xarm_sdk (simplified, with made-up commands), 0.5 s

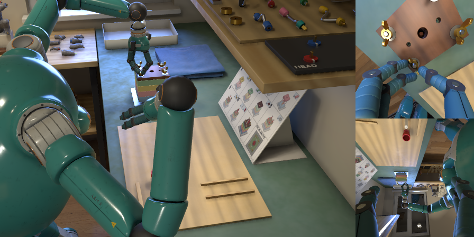R 302 -243 332, 8 76 -64, -100 10 -1, 126, tips 0 -75 146, 12 74 147, -12 74 147. L 493 395 147, 0 0 -100, 58 -82 0, 9, tips 0 15 144, 12 -20 146, -12 -3 141. Base. Camera -23 -1096 877, 35 78 -52, 91 -42 0
right.set_servo_cartesian([302.4, -242.7, 331.9, -179.5, 50.1, -95.2])
right.set_gripper_position(850)
right.move_thumb(0.0, -74.9, 145.6)
right.move_index(11.5, 73.7, 146.7)
right.move_middle(-11.5, 73.7, 146.7)
left.set_servo_cartesian([492.8, 395.0, 147.3, -180.0, 0.2, 35.4])
left.set_gripper_position(61)
left.move_thumb(0.0, 15.0, 144.1)
left.move_index(11.5, -19.8, 146.4)
left.move_middle(-11.5, -2.5, 140.8)
base.move(0.0, 0.0, 0.0)

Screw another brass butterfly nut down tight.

right.set_servo_cartesian([302.3, -242.9, 332.0, -179.4, 50.1, -95.2])
right.move_index(11.5, 73.6, 146.8)
right.move_middle(-11.5, 73.6, 146.8)
left.set_servo_cartesian([496.2, 394.0, 169.1, -179.9, 0.1, 40.4])
left.set_gripper_position(154)
left.move_thumb(0.0, 21.0, 145.1)
left.move_index(11.5, -19.9, 146.4)
left.move_middle(-11.5, -18.0, 145.4)
